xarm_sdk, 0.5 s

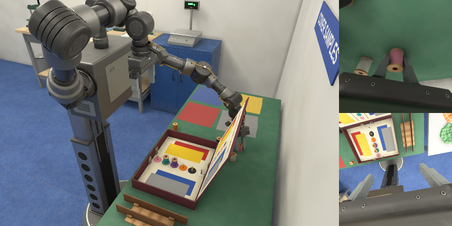R 343 -178 1362, 0 0 -100, 0 -100 0, 110. L 701 268 823, 27 -32 -91, 77 64 0, 31. Base. Camera 699 -841 1752, -30 77 -56, 93 37 0
right.set_servo_cartesian([342.6, -178.2, 1362.5, -179.8, -0.2, -0.1])
right.set_gripper_position(850)
left.set_servo_cartesian([701.4, 268.3, 823.5, 180.0, 25.0, 130.0])
left.set_gripper_position(241)
base.move(0.0, 0.0, 0.0)

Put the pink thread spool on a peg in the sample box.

right.set_servo_cartesian([342.8, -178.2, 1362.4, -179.8, -0.2, -0.1])
left.set_servo_cartesian([700.9, 269.1, 838.1, 180.0, 25.0, 130.0])
left.set_gripper_position(179)
base.move(0.2, 0.0, 0.0)
